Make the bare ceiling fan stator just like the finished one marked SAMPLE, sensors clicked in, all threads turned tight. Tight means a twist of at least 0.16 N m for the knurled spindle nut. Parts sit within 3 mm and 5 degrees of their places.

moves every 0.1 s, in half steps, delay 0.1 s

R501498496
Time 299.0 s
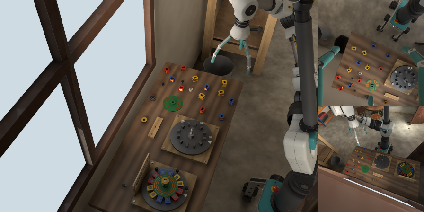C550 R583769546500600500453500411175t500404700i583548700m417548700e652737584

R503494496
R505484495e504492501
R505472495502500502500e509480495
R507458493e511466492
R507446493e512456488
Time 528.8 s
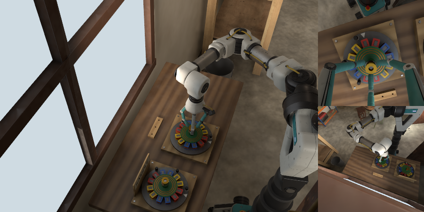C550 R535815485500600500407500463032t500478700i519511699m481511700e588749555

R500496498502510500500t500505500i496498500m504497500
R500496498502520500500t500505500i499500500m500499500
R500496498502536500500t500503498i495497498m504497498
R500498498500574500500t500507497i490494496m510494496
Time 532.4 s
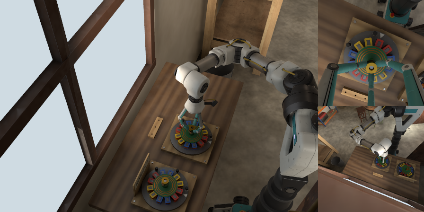C550 R535815485500600500451500413024t500483699i516510699m484510699e589762553

R503496494500492500500t500502499i496498499m503499499
R503496494500480500500t500499500i501500500m500501500
R503496494500464500500t500499500i501501500m499501500
R503498494500426500500t500499500i502501500m499501500
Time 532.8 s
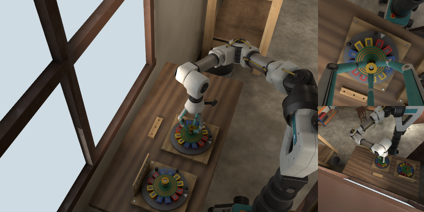C550 R535815485500600500458500409027t500481699i517510699m482510699e589762553

R501498496502390500500t500498500i502501500m499502500
R501498496502362500500t500498500i502501500m498502500
R500498498502348500500t500498500m499501500
R500498498500342500500
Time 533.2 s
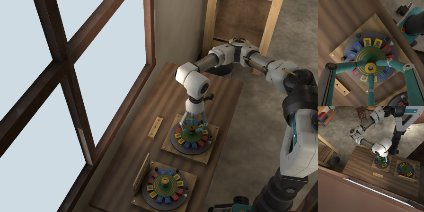C550 R535815485500600500519500402032t500478699i519512699m480512700e588760553

R502498498500340500500
R502498498500340500500t500499500i501500500
R502498498500340500500m499500500e505480507
R502496498500340500500t500499500
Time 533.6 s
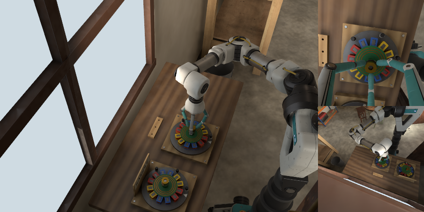C550 R535815485500600500585500448034t500477699i520512699m480512700e588758553

R500496498500340500500
R502498498500340500500
R500498498500338500500
R503498496500338500500
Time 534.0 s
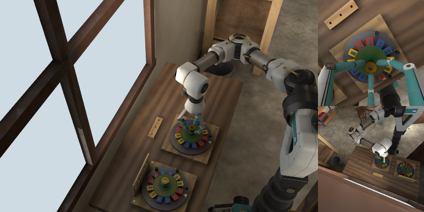C550 R535815485500600500598500518034t500477699i520512699m479512700e588756554

R503498496500338500500
R503498496500340500500
R500496498500340500500
R500498498500340500500e505482507
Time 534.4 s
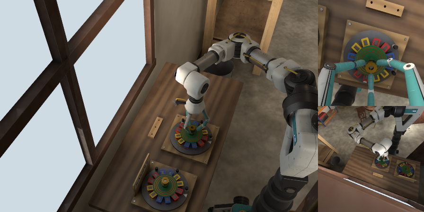C550 R535815485500600500543500590034t500477699i520512699m479512700e588754554

R500498498500338500500
R502498498500338500500
R502498498500338500500
R503498496500340500500
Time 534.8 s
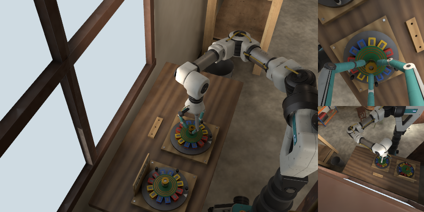C550 R535815485500600500461500592034t500477699i520512699m479512700e588752555

R503498496500340498500
R500496498500340498500
R500496498500340498500
R500498498500338500500
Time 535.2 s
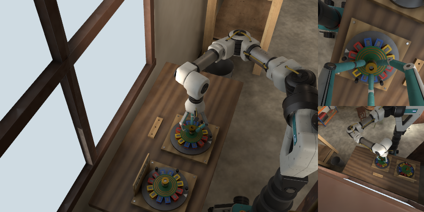C550 R535815485500600500405500533034t500477699i520512699m479512700e588751555

R503498496500346500500
R503498496500386500500
R502498498500432500500
hold
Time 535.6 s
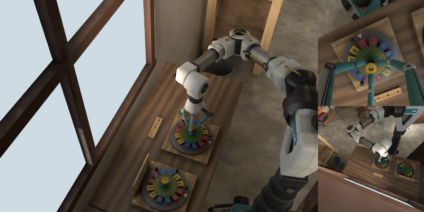C550 R535815485500600500406500467034t500477699i520512699m479512700e588750555

hold
R500498498500496500500
hold
R501496496
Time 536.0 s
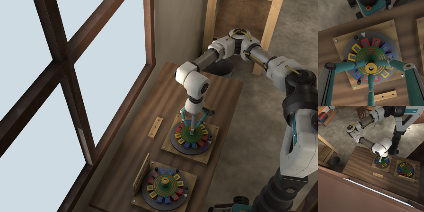C550 R535815485500600500407500462034t500477699i520512699m479512700e588750555

Rt500502500i498499500m503499500
R503496496500502500500t500504500i496498500m504497500
R502498498500504500500t500504500m504497500
R502498498500506500500t500504500i496498500m504497500
R502498498500510500500t500504500i496498500m501500500
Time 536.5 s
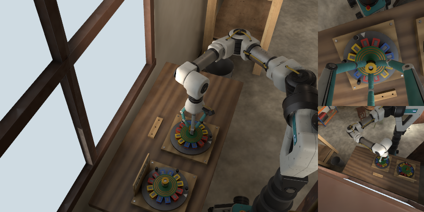C550 R535815485500600500407500463027t500480699i517510699m482510700e588750555

R502498498500520500500t500501500i499499500m502499499
R502498498500538500500t500504498i494496497m508495497e506494503
R502498498502574500500t500506498i491495497m510493497
R503498496502610500500i491496497
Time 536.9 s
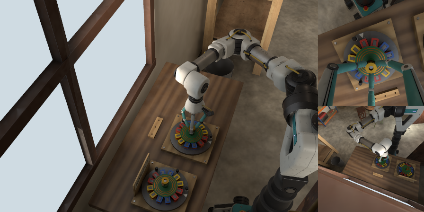C550 R535815485500600500403500475025t500482699i517509699m483511699e588750555

R503498496500638500500m508493497
R503498496500652500500
R502498498500658500500
R503498496500660500500
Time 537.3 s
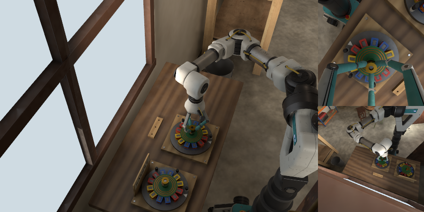C550 R535815485500600500409500542025t500482699i516509699m484511700e588751555

R503498496500660500500
R502498498500660500500
R502498498502660500500i490497497m507492497e508504503
R502498498502660500500
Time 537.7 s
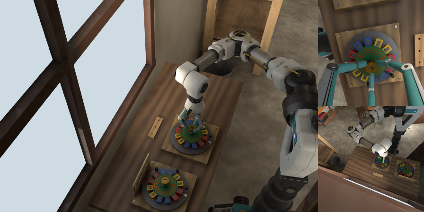C550 R535815485500600500460501592025t500482699i517509699m484510699e588753555

R503498496502660500500
R503498496500660500500t500507498i489497497m508493497
R503498496500660500500t500506498
R502498498500662500500t500507498i488497497m509492497
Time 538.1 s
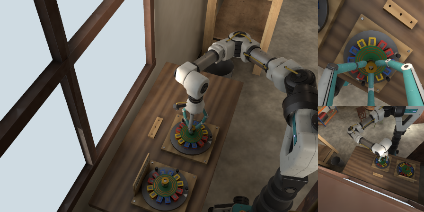C550 R535816485500600500541500591025t500482699i516509699m484510699e588754555

R503498496502662500500t500508497i487496496m510492496
R503498496502662500500t500509497m511491496
R503498496502660500500t500508498i489497497m509493497
R503498496500660500500t500506499i491498498m507494498e506508501
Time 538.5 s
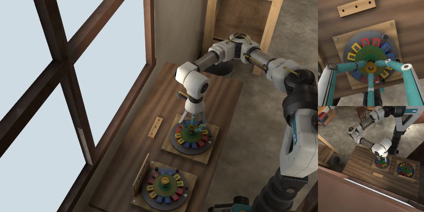C550 R535816485500600500598500519024t500482699i516509699m484509699e589756554

R502498498500660500500t500507498i490497497m508494497
R502498498500660500500t500508497i489496496m510493496
R502498498500660500500t500508498i490497497m509494497
R503498496500662500500t500506498i492498497m508494497
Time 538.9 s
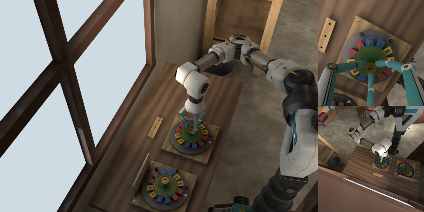C550 R535816485500600500580500441024t500481699i515509699m483509699e589758554

R501498496502662500500i492498498
R501498496502662500500
R500498498500660500500i493497498
R502498498500652500500e506510499
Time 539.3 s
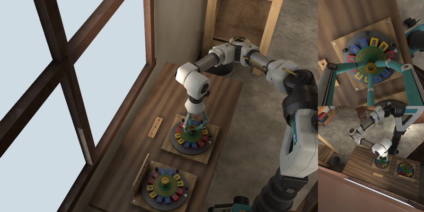C550 R535816485500600500509500400025t500481699i515509699m483509699e589761553

R502498498500614500500
hold
R503498496500532500500
hold
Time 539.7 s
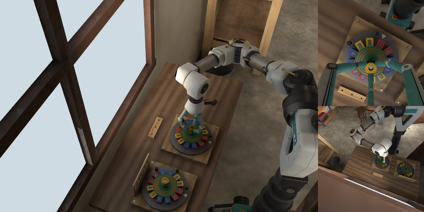C550 R535816485500600500453500412025t500482699i515509699m483509699e589762552

hold
Ri492496497m509494497
Rm510494497
Rt500505499i494497498m507495498
R502496498500498500500t500502500i498499500m502498500
R502496498500492500500t500499500i501500500m499500500
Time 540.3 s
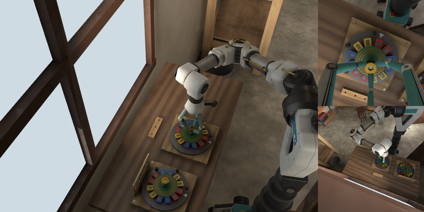C550 R535816485500600500450500413025t500481699i515509699m483509700e589762552

R502498500500480500500t500499500i501501500m499501500
R500498498500462500500t500498500i502501500m499501500
R500498498500426500500t500498500i502501500m498501500
R500498498500390500500
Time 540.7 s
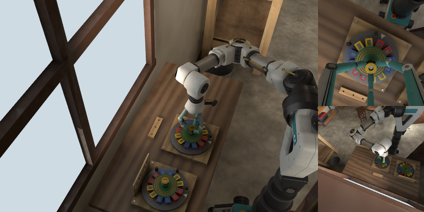C550 R535816485500600500461500408029t500479699i517511699m481511700e589761553

R500498498500362500500
R502498498500348500500t500499500i502501500
R502498498500342500500
R502498498500340500500t500498500
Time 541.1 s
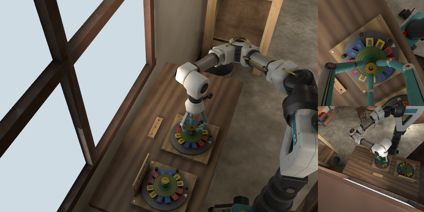C550 R535816485500600500528500404033t500478699i519512699m479511700e589759553

R502498498500340500500i501500500
R500498498500340500500e503480507
R501498496500338500500
R501496496500338500500
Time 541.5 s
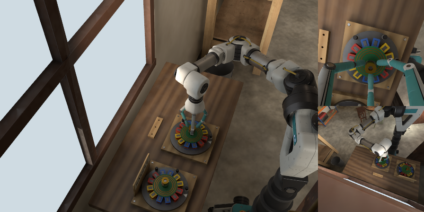C550 R535816485500600500590500457035t500476699i520512699m479511700e588757554

R503498496500338500500
R502496498500340500500
R502498498500340500500
R502498498500338500500
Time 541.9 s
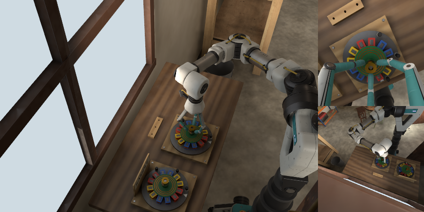C550 R535816485501600500596499529035t500476699i520512699m479511700e588756554

R501498496500338500500
R501498496500338500500
R503498496498338500500
R502496498498340500500e509484507
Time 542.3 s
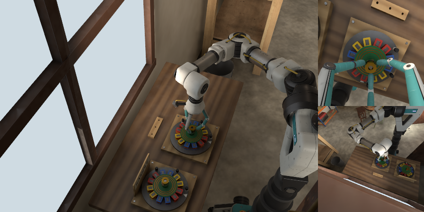C550 R535816485500600501542499591035t500476699i520512699m479511700e588754554

R502496498500340500500
R500496498500340500500
R500498498500338500500
R500498498500338500500
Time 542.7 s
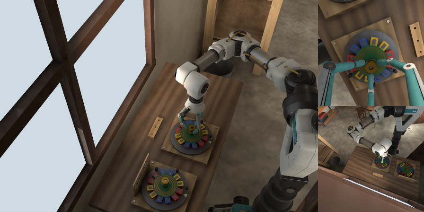C550 R535816485500600500451500587035t500476699i520512699m479511700e588752555

R502498498500338500500
R502498498500338500500
R503498496500338500500
R500498498500346498500e503486505
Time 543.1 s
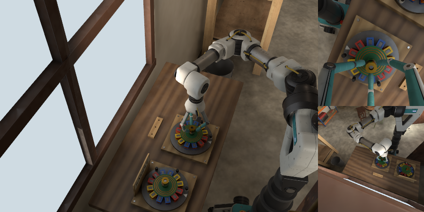C550 R535816485500600500405500532035t500476699i520512699m479511700e588751555

R500498498500386498500
R500498498500432500500
hold
hold
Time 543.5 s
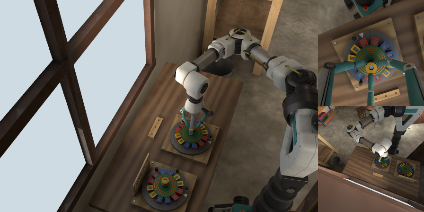C550 R535816485500600500407500464035t500476699i520512699m479511700e588749555

hold
hold
R503498496500502500500t500501500i498499500m504499499
R505498497500504500500t500504500i496498500m506497499
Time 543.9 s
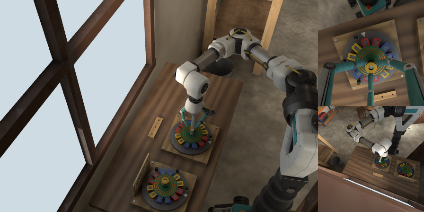C550 R535816485500600500408500462034t500476699i520512699m480511700e588749555

R505498497500506500500
R503498496502510500500t500504500i496498500m500500501
R503498496502520500500t500504501i500499500m499500500
R503498496502538500500i501500500
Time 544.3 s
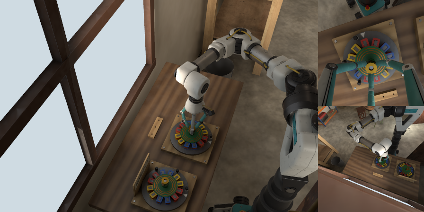C550 R535816485500600500406500466027t500481699i517510700m482511700e588749555

R502498498500574500500t500499500i498499499m503498499
R500498498500610500500t500503498i492496498m509495498
R500498498500638500500t500506497i490494497m511494497
R500496498500652500500t500504499i493497498m506496498
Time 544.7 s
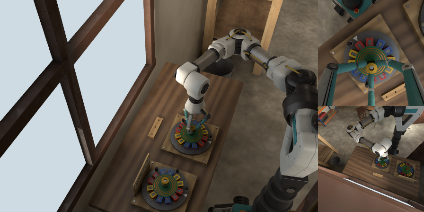C550 R535816485500600500401500512025t500482699i517508699m484510700e588750555

R500496498500658500500t500504499i492498498m505496498
R502496498502660500500t500505499i490498498m507495498
R502498498502660500500t500506498i489497497m507494497e506504503
R502498498502660500500
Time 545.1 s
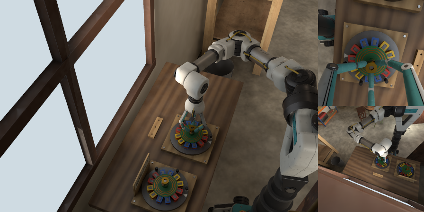C550 R535816485501600500442500581025t500482699i517508700m484509699e588752555

R502498498502660502500t500507498i488497496m508494497
R502496498502662502500t500508498i487496496m509494497
R502498498502662502500t500509497i486496495m510494496
R502496498502662500500i486496496
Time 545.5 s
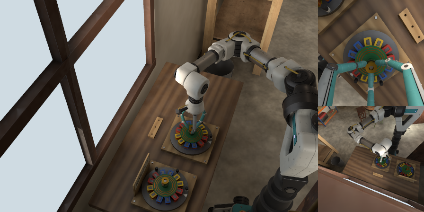C550 R535816485500600501522499598024t500482699i517508699m484508699e588753554

R502498498500660500500
R502496498500660500500
R502496498500660500500
R504496499502660500500e506506501
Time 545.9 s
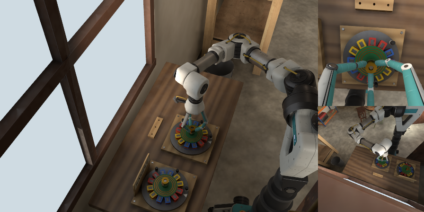C550 R535816485500600500581500558024t500481699i516508699m484508699e588755554

R504496499502662500500
R504496499502662500500
R504498499502662500500
R504496499500660500500t500509498i488495496m512495496
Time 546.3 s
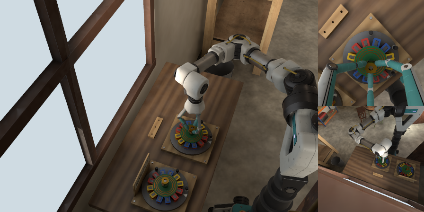C550 R535816485500600500595500468024t500482699i516508699m483508699e589757554

R505496497500660500500
R505496497500660500500
R503496496502660500500
R503498496502662500500e502510498
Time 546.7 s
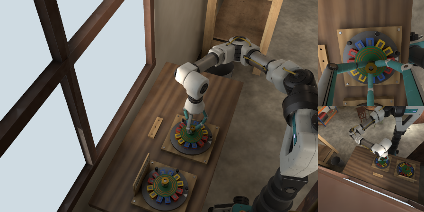C550 R535816485500600500540500408024t500482699i516508699m483508699e589760553

R503496496502662500500
R503496496500654500500t500507498i490495497m511496497
R503496496500614500500t500505498i492496497m509497497
R503496496500568500500
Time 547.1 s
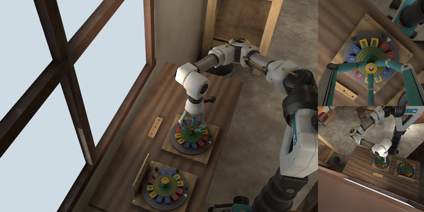C550 R535816485500600500469500405024t500482699i516508699m484509699e589761553

hold
Rt500507499i490496497m510495497
Rt500508498i489495496m511494496
Rt500509498i487494496m512494496
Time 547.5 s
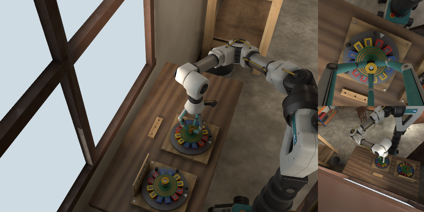C550 R535816485500600500451500413024t500482699i516508699m484509699e589762552

Rt500506498i490496497m509495497
R503496496500498500500t500502499i497498499m503499499
R503496496500494500500t500499500i501500500m500501500
R503496496500482500500t500499500i501501500m499501500
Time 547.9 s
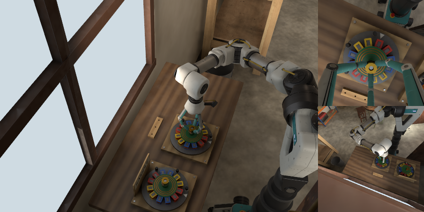C550 R535816485500600500451500413026t500481699i517509699m482510699e589762552

R503498496500464500500t500498500i502501500m499501500
R503498496500426500500t500498500i502501500m498501500
R503498496500390500500t500497500i503501500m498502500
R500498498500360502500t500498500i502501500
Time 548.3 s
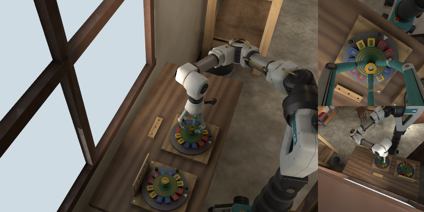C550 R535816485501600500480500402032t500478699i519510699m480511700e589761553

R500498498500348502500i501501500
R500498498500342502500t500499500
R502498498500340500500i500501500
R502496498500338500500
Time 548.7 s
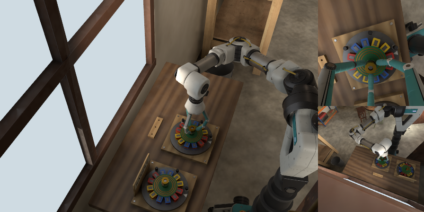C550 R535816485500600500557500418034t500476699i520511699m479512700e589759553

R502498498500338500500e505478509
R502498498500338500500
R500498498502338500500
R501498496502338500500
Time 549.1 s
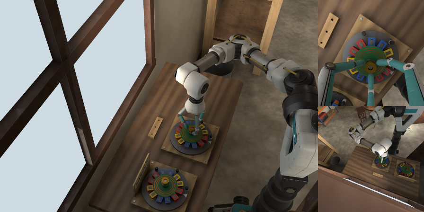C550 R535816485500600500599500488035t500476699i520511699m479512700e589756554

R501496496500338500500
R503498496500338500500
R502496498500338500500
R502498498500338500500
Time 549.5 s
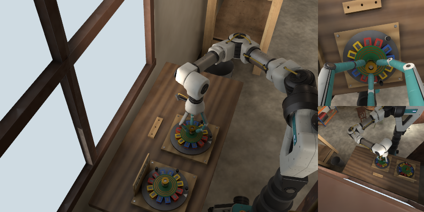C550 R535816485500600500582500558035t500476699i520511699m479512700e588755554

R502498498500338500500
R503498496500338500500
R500498498500338500500e507484507
R501498496500338500500
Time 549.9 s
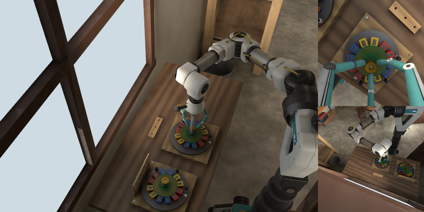C550 R535816485500600500500500600035t500476699i520511699m479512700e588753555

R500498498500338500500
R502498498500338500500
R502498498500338500500
R502496498500338500500
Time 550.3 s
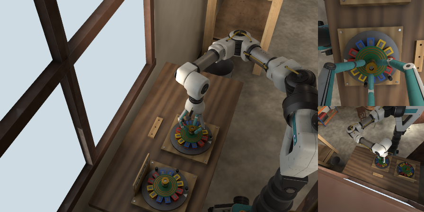C550 R535816485500600500425500566035t500476699i520511699m479512700e588751555

R500496498500346500500
R500498498500386500500
R502498498500432500500
R503498496
